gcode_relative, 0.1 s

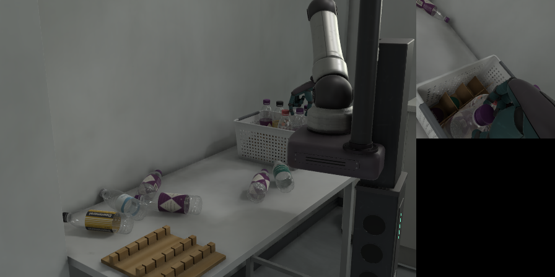R 313 -476 965, 3 4 -100, 97 22 4, 26, tips 15 19 125, 15 75 126, 6 44 74, -10 40 66, -22 39 60. Base. Camera -303 1418 1453, 46 -84 -29, -88 -48 -2

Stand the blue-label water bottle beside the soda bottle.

G91 G1 X0.1 Y-0.1 Z8.0
